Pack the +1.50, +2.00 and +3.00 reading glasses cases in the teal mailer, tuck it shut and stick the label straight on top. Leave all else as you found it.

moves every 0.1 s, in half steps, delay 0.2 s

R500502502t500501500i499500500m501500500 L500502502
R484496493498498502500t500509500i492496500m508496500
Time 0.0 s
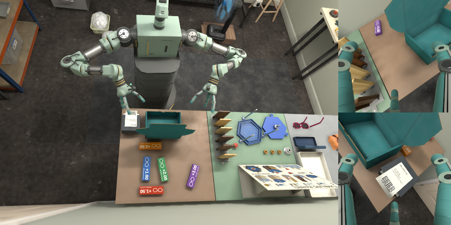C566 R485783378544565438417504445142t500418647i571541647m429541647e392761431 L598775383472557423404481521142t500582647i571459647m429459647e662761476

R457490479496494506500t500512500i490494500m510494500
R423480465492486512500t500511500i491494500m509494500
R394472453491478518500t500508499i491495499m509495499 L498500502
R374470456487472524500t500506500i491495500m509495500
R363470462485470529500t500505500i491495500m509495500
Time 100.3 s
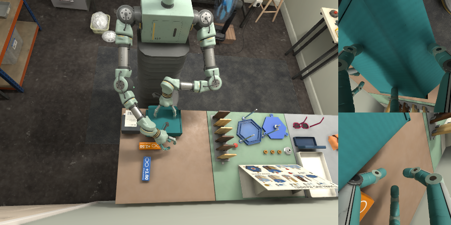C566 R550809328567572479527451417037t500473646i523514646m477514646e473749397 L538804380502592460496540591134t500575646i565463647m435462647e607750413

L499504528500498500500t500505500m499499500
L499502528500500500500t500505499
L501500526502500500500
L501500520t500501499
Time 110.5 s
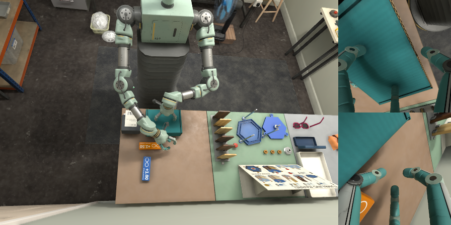C566 R550809328567572479527451417037t500473647i523514646m477514646e472749397 L539802374500600499495501600115t500563646i558467646m442468646e600747409

Li495503501
Li494503501m506503501
Li493503501m507503501
hold
R490496500t500506500i497498501m503498501 L504500504t500503500i495502502m505501501
R466486491 L512478504
R439474482i496498500m504497500 L526452501502500504500
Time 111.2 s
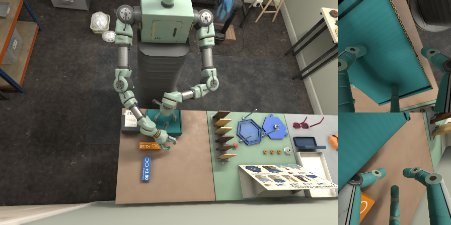C566 R550809328567572479527451417037t500473647i523514646m477514646e473749397 L539802374500600499495501600114t500563646i557468646m442468646e600747409

R417464475t500503499i497498499m503498499 L540426493496502510500i497501501m501500501
R407456477498498498500t500501500i498499500m502499500 L549418480491504520500i502498499m498499500
R399442481498494494500m501499500e428472492 L555426464487506530500i503498499m497498499e579490523
R396426489494490490500t500499500 L558440450483508537500i504498499m497499499e573512536
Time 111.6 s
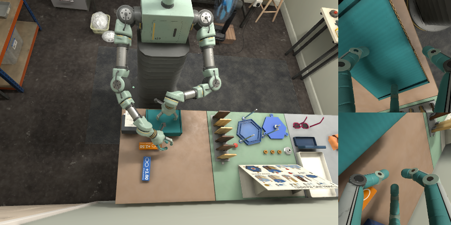C566 R541805325567572479527451417027t500479647i519511646m481511646e465747396 L542795374498600499495501600110t500566646i553469648m446469647e607742409

R394408499490488488500 L558456436479508539500
R396398511486488488500 L556466428475506539500
R397392525482490491500 L550474428471506539500
R397392539478494493500 L544480435471504537500
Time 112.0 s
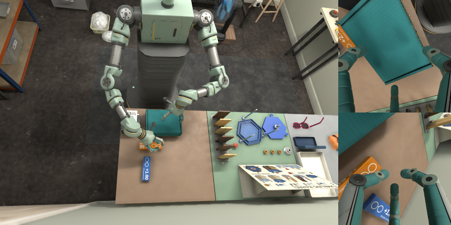C566 R526794323571568480529447420027t500479647i519511647m481510647e449743397 L550785366479597491498509600115t500566646i557467647m443467646e618745414

R400396553474496493500 L534492445471504537500
R402406569472498495500 L524508453473504535500
R409418587470500495500 L511528466479502529500
R415436607468504497500 L501538476485502521500
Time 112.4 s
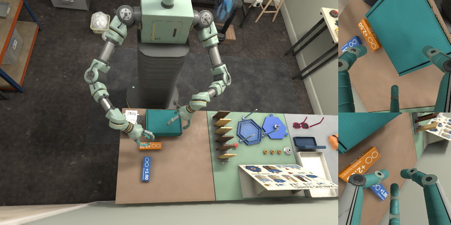C566 R512779327574563475529438427027t500479646i519511647m481510647e433740403 L555782356462590480498521598116t500566646i557467647m443467646e622749420

R424454623468506497500 L498532488
R432476636468506497500
R441496644468506495500 L500508500
R449516648468504495500 L500504502498500500500
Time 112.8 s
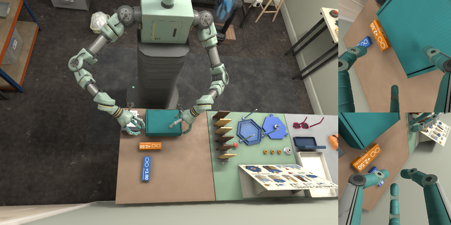C566 R497767343574556462526425439027t500479646i519511647m481510647e406736423 L556787351450582472496530595116t500566646i557467647m443467646e622757426

R455532646470504495500
R459548641470502495500
R460564633472500495500
R460582625472498495500
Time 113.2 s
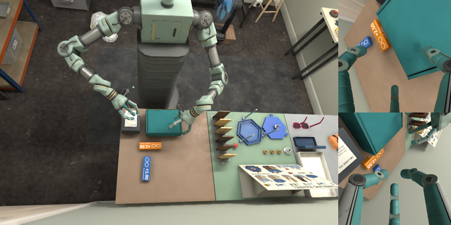C566 R489768362573548452523416450027t500479646i519511647m481510647e395734439 L556787351450582472496531595116t500566646i557467647m443467646e622757426

R458598613474494495500
R457612597474492495500e490506558
R458626575474488497500e501516528
R468624549476488501500e512534506
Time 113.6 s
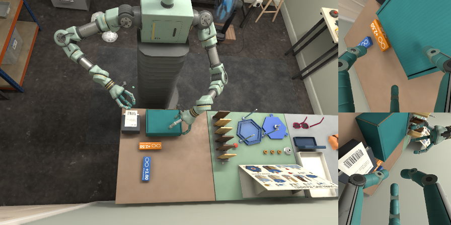C566 R481781382575538446521409465027t500479646i519511647m481510647e388733459 L556787351450582471496531595116t500566646i557467647m443467646e622757426

R483608519478488505500
R498580496482490509500
R504548490 L502500502
hold
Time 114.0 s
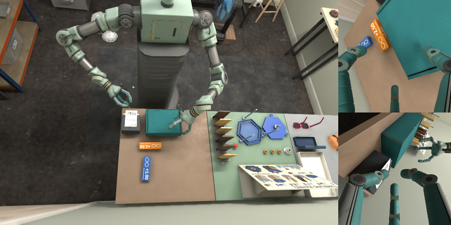C566 R476797389578531446522405477027t500479646i519511647m481510647e389737460 L556787351450582471496531595116t500566646i557467647m443467646e622757426

R502508500498500502500
R502502502
hold
hold
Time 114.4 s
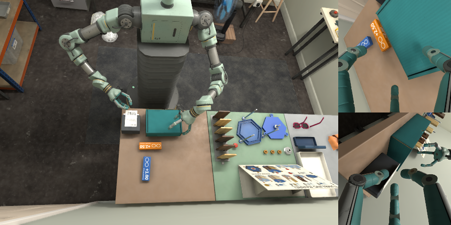C566 R477803388578531446525405482027t500479646i519511647m481510647e392741458 L556787351450582471496531595116t500566646i557467647m443467646e622757426

hold
hold
R502502500
R504502500 L502500500
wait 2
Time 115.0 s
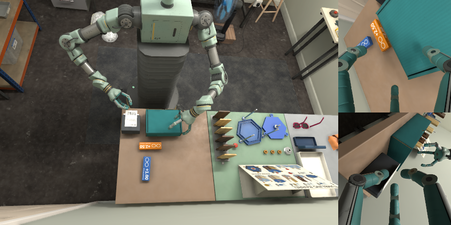C566 R477803387578531446525405482027t500479646i519511647m481510647e392741458 L556787351450582471496531595116t500566646i557467647m443467646e622757426

hold
hold
R512502488 Lt500491500i495503500m507503500
R521502471 Lt500486500i490506500m511506500
R531504459 Li490506500m511506500
